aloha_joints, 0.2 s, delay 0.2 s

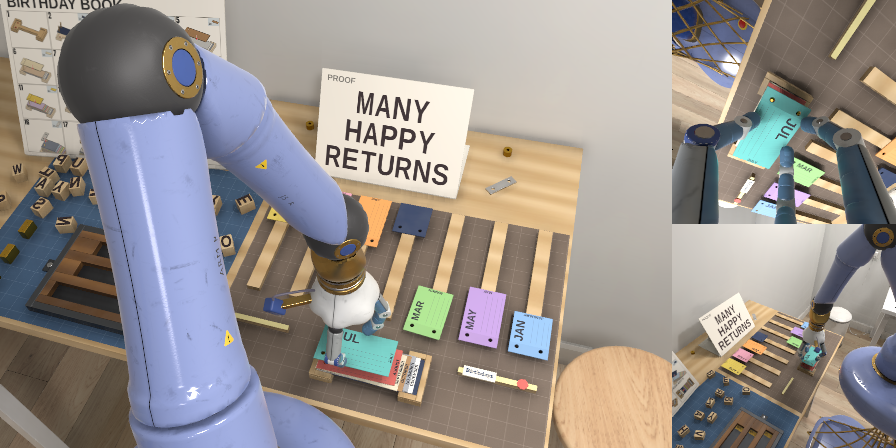R joints -32 33 -35 138 55 22 -50, 370 5 67, 2 0 -100, 100 -1 2, 48, tips 0 -39 147, 24 17 150, -22 17 149. Torso joints 580. Base. Camera -57 -171 896, 58 24 -78, 30 -95 -7
[-0.566, 0.568, -0.607, 2.405, 0.952, 0.389, -0.867, 0.34, 0.000, -0.039, 0.147, 0.024, 0.017, 0.150, -0.022, 0.017, 0.149, 0.580, 0.000, 0.000, 0.000]

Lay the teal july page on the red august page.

[-0.556, 0.565, -0.601, 2.411, 0.957, 0.383, -0.878, 0.23, 0.000, -0.023, 0.143, 0.019, 0.008, 0.147, -0.017, 0.008, 0.147, 0.580, 0.000, 0.000, 0.000]
